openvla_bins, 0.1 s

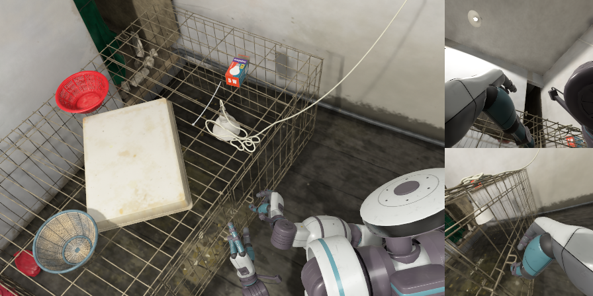R 141 219 1719, -59 2 81, 55 -72 42, 21, tips 21 29 153, 22 87 155, 9 54 93. L 59 296 1510, -14 -91 38, 44 29 85, 83, tips 21 14 152, 22 -125 154, 8 -54 93. Camera 1975, -11 -54 -84

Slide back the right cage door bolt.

124 128 133 128 128 128 17 128 131 128 128 125 128 128 128 128 128 128 128 128 128 128 178 128 128 128 128 128 128 128 128 128
